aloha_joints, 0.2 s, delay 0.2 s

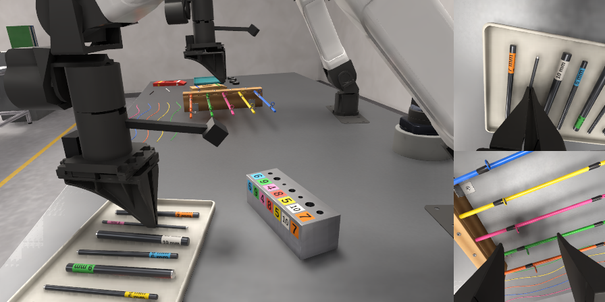R joints 0 26 74 81 88 -2, 398 -296 917, -1 4 -100, -3 100 4, 74. L joints 7 40 74 65 90 -1, 456 254 817, 2 0 -100, 13 99 0, 3. Camera 325 600 1039, 8 -93 -36, -100 -6 -5
[0.116, 0.699, 1.292, 1.132, 1.570, -0.011, 0.04, -0.004, 0.445, 1.297, 1.412, 1.528, -0.034, 0.99]

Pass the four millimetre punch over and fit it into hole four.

[0.114, 0.496, 1.396, 1.117, 1.505, -0.087, 0.00, 0.110, 0.422, 1.263, 1.399, 1.382, -0.011, 0.77]
